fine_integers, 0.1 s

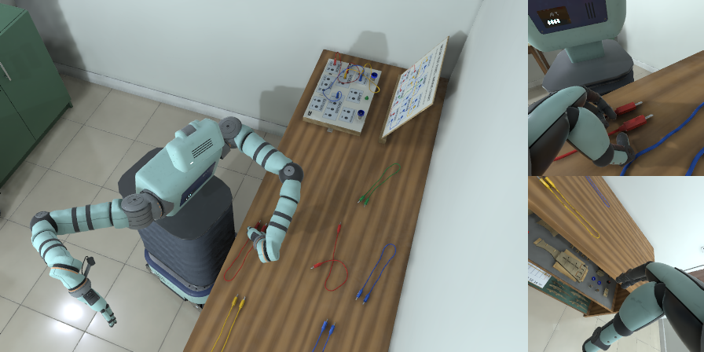R 244 -552 191, -1 -15 -99, 100 -1 -1, 81, tips 13 -10 103, 18 89 104, 3 90 105. L 407 43 4, -8 57 -82, 99 14 0, 13, tips 14 -21 90, 14 -58 91, 5 -37 62. Base. Camera 951 -627 1621, -35 45 -82, 80 60 -1
24427,-55192,19099,21603,21408,-1750,8060,1262,-1035,10330,1782,8898,10428,339,8962,10528,40695,4348,357,-17216,-19891,-5443,1350,1390,-2106,9042,1417,-5760,9142,525,-3672,6223,0,0,0

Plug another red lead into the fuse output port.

24405,-55180,19113,21602,21403,-1764,8060,1262,-1035,10330,1782,8898,10428,339,8962,10528,40433,6058,323,-17218,-19900,-5432,1363,1395,-2034,9061,1401,-5748,9143,525,-3676,6237,4,-17,-6
